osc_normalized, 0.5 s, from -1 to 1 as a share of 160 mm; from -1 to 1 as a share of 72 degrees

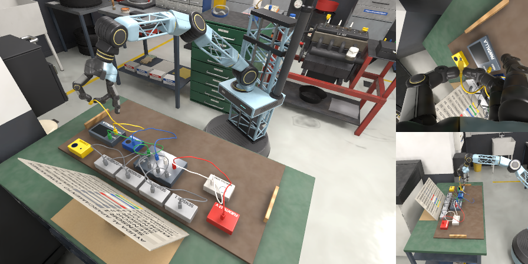R 1010 79 186, 48 1 -88, -86 18 -47, 5, tips 0 -17 158, 30 94 177, 0 11 160, -30 95 176. Base. Camera 1082 889 704, -44 -58 -68, -83 56 5

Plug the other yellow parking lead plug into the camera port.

[0.361, 0.242, -0.035, 0.308, 0.026, -0.173, 1.00, 0.000, 0.000, 0.000, 0.000, 0.000, 0.000, 0.000, -0.017, -0.014, 0.000, 0.000, 0.000, 0.000, 0.000, 0.000]
